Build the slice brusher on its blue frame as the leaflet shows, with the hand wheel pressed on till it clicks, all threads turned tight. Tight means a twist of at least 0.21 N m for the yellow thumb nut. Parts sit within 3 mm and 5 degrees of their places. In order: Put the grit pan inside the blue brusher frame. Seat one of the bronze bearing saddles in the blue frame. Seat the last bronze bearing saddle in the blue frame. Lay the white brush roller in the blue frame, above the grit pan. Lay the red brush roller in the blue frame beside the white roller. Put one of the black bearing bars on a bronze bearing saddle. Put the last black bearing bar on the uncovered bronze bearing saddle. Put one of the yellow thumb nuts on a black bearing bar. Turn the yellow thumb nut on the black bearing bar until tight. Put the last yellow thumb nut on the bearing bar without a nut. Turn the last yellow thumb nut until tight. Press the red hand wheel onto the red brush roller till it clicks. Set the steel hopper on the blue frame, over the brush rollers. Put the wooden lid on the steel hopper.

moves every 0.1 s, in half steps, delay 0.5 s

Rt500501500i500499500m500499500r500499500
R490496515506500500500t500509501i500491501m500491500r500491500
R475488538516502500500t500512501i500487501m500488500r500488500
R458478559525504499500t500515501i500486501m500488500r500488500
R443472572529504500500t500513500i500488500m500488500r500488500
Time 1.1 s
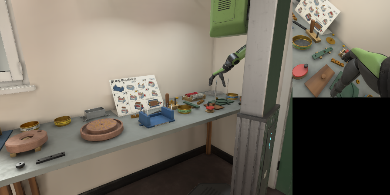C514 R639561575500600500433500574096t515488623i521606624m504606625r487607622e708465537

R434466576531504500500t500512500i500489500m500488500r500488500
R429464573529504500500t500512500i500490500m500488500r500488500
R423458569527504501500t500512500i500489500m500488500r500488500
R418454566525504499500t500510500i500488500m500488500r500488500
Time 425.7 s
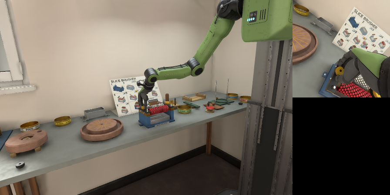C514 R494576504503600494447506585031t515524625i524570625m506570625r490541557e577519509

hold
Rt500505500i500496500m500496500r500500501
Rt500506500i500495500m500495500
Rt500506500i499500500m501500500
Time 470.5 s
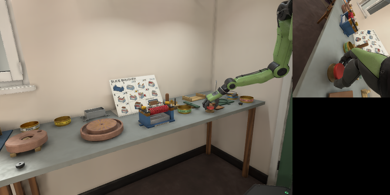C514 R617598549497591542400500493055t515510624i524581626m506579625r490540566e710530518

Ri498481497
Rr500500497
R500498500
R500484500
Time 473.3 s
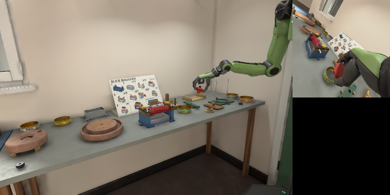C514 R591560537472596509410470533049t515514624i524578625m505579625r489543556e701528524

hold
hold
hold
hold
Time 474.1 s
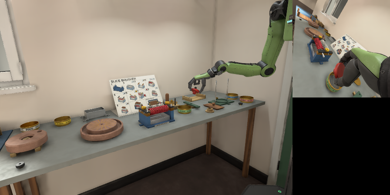C514 R584561534472596509409471531049t515514624i524578625m505579625r489543556e694528524

R465518495475516515500
R450526493463522523500
R440528492455526527500t501535491
R434528487450526528500
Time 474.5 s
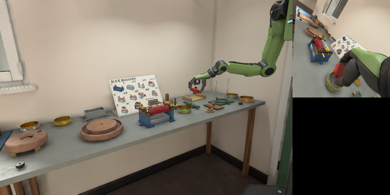C514 R585560534472596509409471531049t515514624i524578625m505579625r489543556e694528524

R438528484446526529500
R441526483444526530500
R445524482443524528500
R449524481443522528500
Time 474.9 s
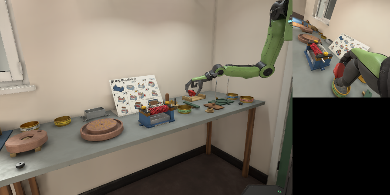C514 R575565532459591491420468550049t515514624i524578625m505579625r489543556e688529520

R456526483445520525500
R468536496455518518500
R482544511468514511500
R498542521
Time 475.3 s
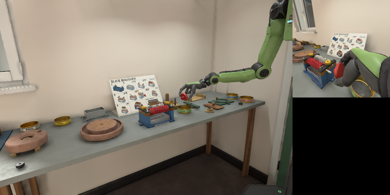C514 R561570527438571468437478574049t514514624i524577625m505580625r489543556e679530515

R507532525499504498500
R507518519
R505508509503500497500
R502502501501500498500
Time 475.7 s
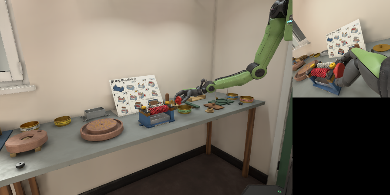C514 R554576526424549457449496586049t514514624i524577625m505580625r489543556e670529512

hold
hold
hold
R500500500
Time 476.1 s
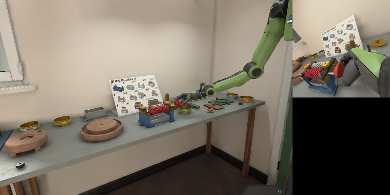C514 R555581529424549458451497587049t514514624i524577625m505580625r489543556e668528513

R498504499t503535491m501482496
R497508497
R496510495501500498500
R496510495
R495506495499500498500
R493502496
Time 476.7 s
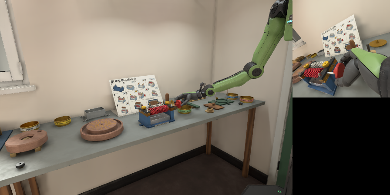C514 R555581529424550459451497587049t514514624i524577625m505580625r489543556e668528513

R491500496
R493500496t504535490m501482495
R491500496
R491498496
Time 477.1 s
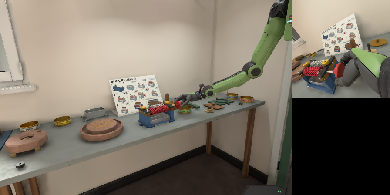C514 R554583528425551459450497587049t514514624i524578625m506580625r489543556e666528513

R488498495
R490500492499500498500
R490498492
R490498494
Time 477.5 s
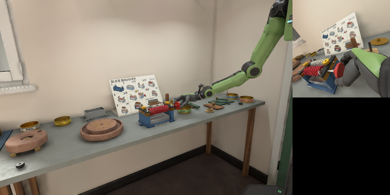C514 R553584528425551458450498587049t514514624i524578625m506580625r489543556e664528512

R490498494498500501500
R488500493
R490500492
R490498494t505535490i496482496
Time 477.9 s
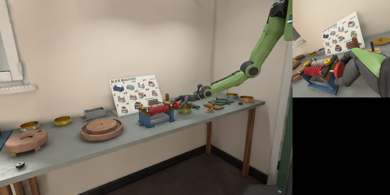C514 R550584527425552458450498587049t514514624i524578625m507580625r489543556e662527511

R490498494
R490498494498500501500
Rt505536491i498484497m500483496
R499500498500500500500
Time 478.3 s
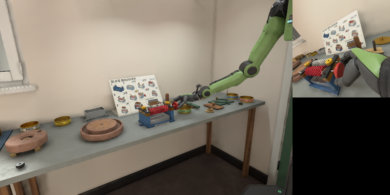C514 R548584526425551458450499587049t514514624i524578625m507580625r489543556e659526511

hold
hold
hold
hold
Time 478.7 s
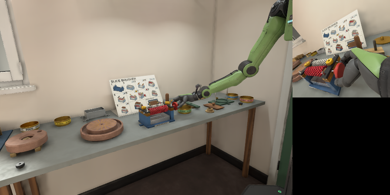C514 R548584526425552458450499587049t514514624i523577625m506579625r489543556e658526511

hold
R499498498
R502498499
R505498503
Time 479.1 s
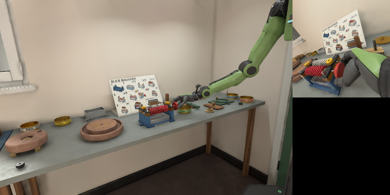C514 R548584525426552458450499587049t515514624i524577625m506579625r489543556e659526511

R507498504
R510498506502500501500
R512500507
R500500500500500500500
hold
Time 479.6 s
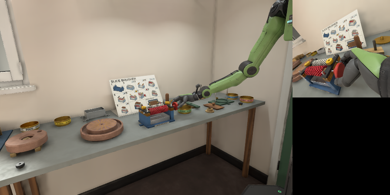C514 R548584525426552458450499587049t515514624i524578625m506579625r489543556e659526511

hold
hold
hold
Rt502535490i497482496
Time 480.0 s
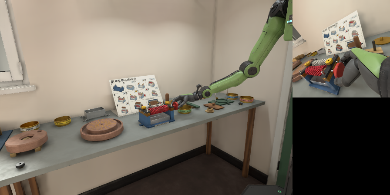C514 R549584526425551458450498586049t516514624i524578626m506580625r489543556e660527511

hold
hold
R499498502
hold
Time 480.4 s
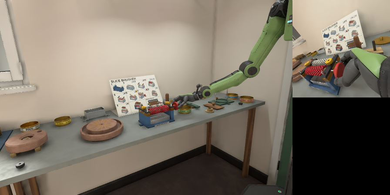C514 R549584526426552458450499587049t516514624i524578626m506580625r489543556e660526511

hold
R500498500
hold
R500500500t502530493i498485497m500485496
Rt500513498i499494499m501493499
Rt500499500i500501500m500501500
Rt500498500i500502500m500502500
Rt500498500i500503500m500503500
Rt501497500i500504500m500504500
Rt501490500i500510500m500510500r500498504
Rt500490500i500510500m500510500r501497506
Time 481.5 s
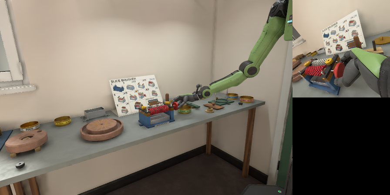C514 R549584526426552458450499587050t515514624i524578625m506580625r489543556e660526511

Rt500494500m500505500r501497507
Rr500499506
Rr500500504
hold
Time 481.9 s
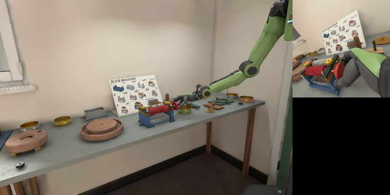C514 R549584526425552458450499587057t515510624i524581625m506583625r489543556e660526511

Rr500500501
Rr500500501
hold
hold
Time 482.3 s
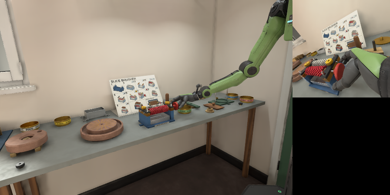C514 R549584526425552458450499587075t515502624i524591625m506591625r490540564e660526511

R502500501
R512494507
R525484514
R539470521501502502500
R549458526
R534438526503502497500
R506420523507502494500
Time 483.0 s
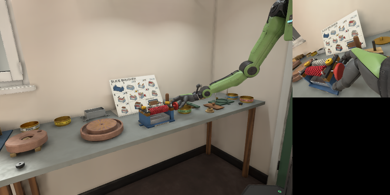C514 R550584526425552458450499587074t515502624i524591625m506591625r490540566e661527511

R472418528513502486500
R450430538517502479500
R440436547520504474500
R444440553519504472500
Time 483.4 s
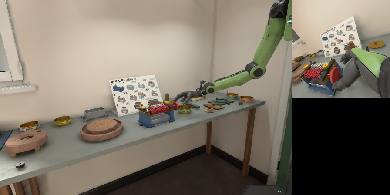C514 R557577531425552459451498587074t515502624i524591625m506591625r490540566e671529514

R454438552519502470500
R461436548517502471500
R472438543514502475500
R482448534511502478500
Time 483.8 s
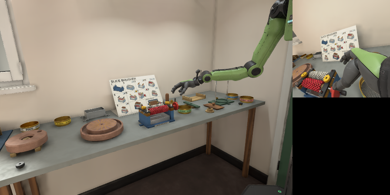C514 R551562538431564466453495588074t515502624i524591625m506591625r490540566e671528519

R491468521
R496486509503500495500
R501498502
R502498499500500500500
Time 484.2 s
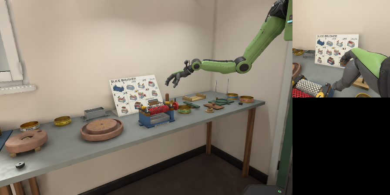C514 R542548549447581477453494588074t515502624i524591625m506591625r490540566e653519525

hold
hold
B505500503
B515500510
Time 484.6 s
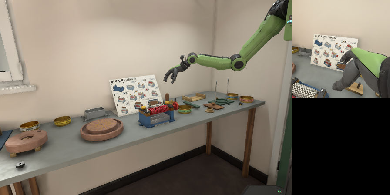C514 R541544552452585479453495588074t515502624i524591625m506591625r490540566e649516526

B528500518
B540501526
R487506497 B551502533
B559502538
R495502497 B564502539
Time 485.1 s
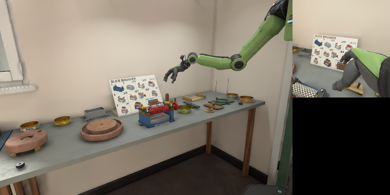C514 R541544552451585479453495588074t515502624i524591625m506591625r490540566e649516526

B567503541
B567503542
B565502539
B559502534
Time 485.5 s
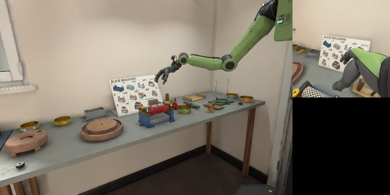C514 R520544542453585476447495585074t515502624i524591625m506591625r490540566e628516523

B551502532
B541501526
B530501517
R507496502 B517501509
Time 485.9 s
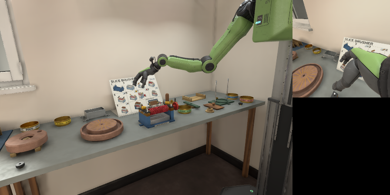C514 R478544517457585470436495577074t515502624i524591625m506591625r490540566e585516512

B508500502
B511500493
B522500485
B536500477
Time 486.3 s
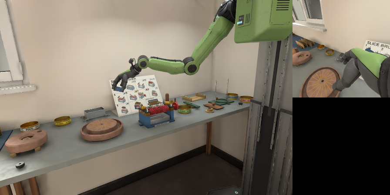C514 R454545500459585467430495572074t515502624i524591625m506591625r490540566e566516505

R487510499 B547499470
R490508501 B556498464
B562498460
B566498459
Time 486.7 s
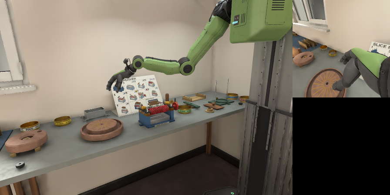C514 R450544497459585466430495571074t515502624i524591625m506591625r490540566e560516504

B567498459
B565498459
B560498462
B554498466
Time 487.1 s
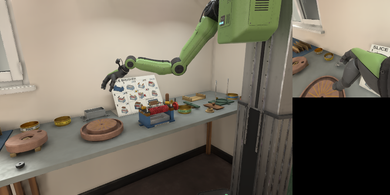C514 R436544509457585470436494576074t515502624i524591625m506591625r490540566e547516506

B544499472
B532499481
B520500488
R505496496
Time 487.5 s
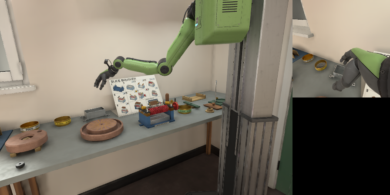C514 R417544528454585475445494583074t515502624i524591625m506591625r490540566e527516512

hold
R504496499
hold
hold
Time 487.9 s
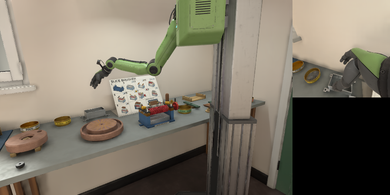C514 R406545543452585479452495588074t515502624i524591625m506591625r490540566e514516518

hold
hold
hold
hold
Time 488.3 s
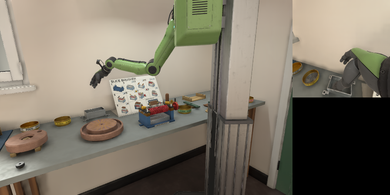C514 R405544544451585479453495588074t515502624i524591625m506591625r490540566e513516518

R500504500
R498516501e500514500
R499530498e500530500
R499542498e500542500
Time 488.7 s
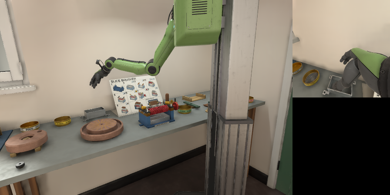C514 R405544544452585479453495588074t515502624i524591625m506591625r490540566e513516518

R500550500e502544499
R500554500e502544499
R500550500e502544499
R499544498e500544500
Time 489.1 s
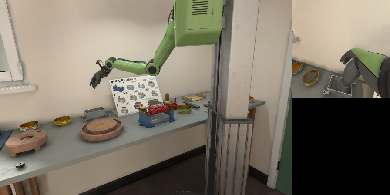C514 R405545544451585479453495588074t515502624i524591625m506591625r490540566e513517518

R499540498e500544500
R500540500e500544500
R500542500e500544500
R500544500e500544500
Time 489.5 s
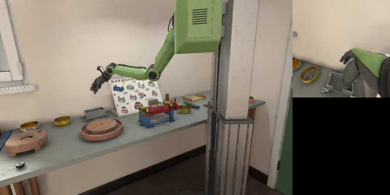C514 R405557544452585479453495588074t515502624i524591625m506591625r490540566e513528518

R500546500e500544500
R500544500e500544500
R502544499e500544500
R501542498e500544500
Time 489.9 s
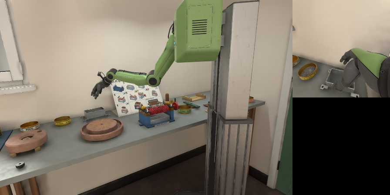C514 R405565544451585479453495588074t515502624i524591625m506591625r490540566e513535518

R500536500e500544500
R500524500e498536501
hold
hold
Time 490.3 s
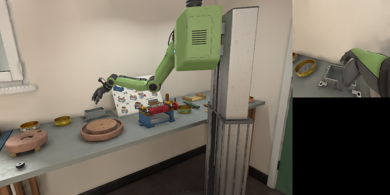C514 R405575544452585479453495588074t515502624i524591625m506591625r490540566e513547518

R500498500
hold
hold
R489504511502498493500t500496500i500505500m501505500
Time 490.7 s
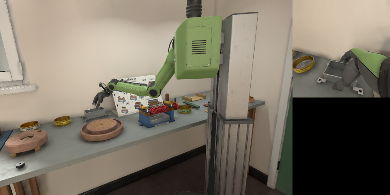C514 R405582544452585479453495588074t515502624i524591625m506591625r490540566e513553518

R477506523506496484500t500488499i500513499m501513500
R471504531506494478500
R473504530506494478500
R480500524505494482500i500502500
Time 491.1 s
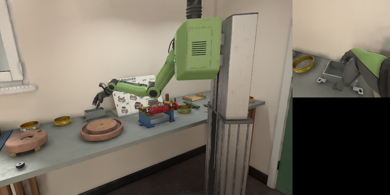C514 R405581544451585479453495588074t515502624i524591625m506591625r490540566e513553518

R488498516503496487500
R496498507502498493500
R499498504
hold
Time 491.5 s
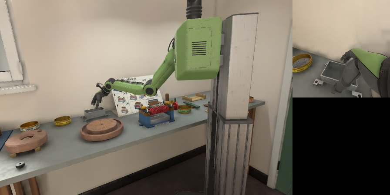C514 R401583548460590481450497587096t515492624i524602625m507602625r490540566e505548519

R501498502500500500500
R500500500
hold
R500504500
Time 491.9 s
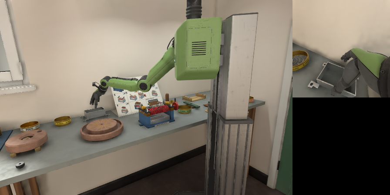C514 R399583551470594482447500585096t515490623i524605625m507604625r490540566e498542519

R500520500
R502540499498500501500
R502548499
R500544500499500502500
R500534500
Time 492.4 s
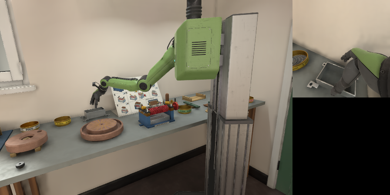C514 R399583552470594482447500585096t515490623i524605625m507604625r490540566e498542519

R499526498499500502500
R500514500
hold
hold
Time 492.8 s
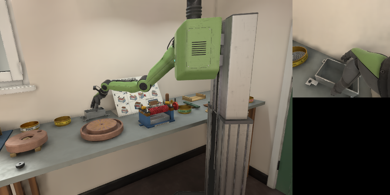C514 R399591552470593481447500585096t515490623i524605625m507604625r490540566e498542519

R502500499
hold
Rt500509501i500495501m500496500
Ri500494501m500495500
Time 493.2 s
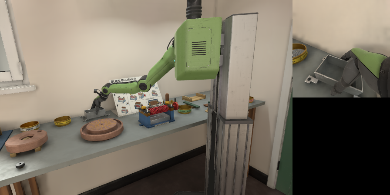C514 R399595551469593480447500585096t515490623i524605625m507604625r490540566e498542518

Rt500508501i500495500m500495500
Rt499506500i500496500m500495500
Rt499505500i500496500m500495500
Rt500505500i500496500m500495500
Rt500500501i500496500m500495500
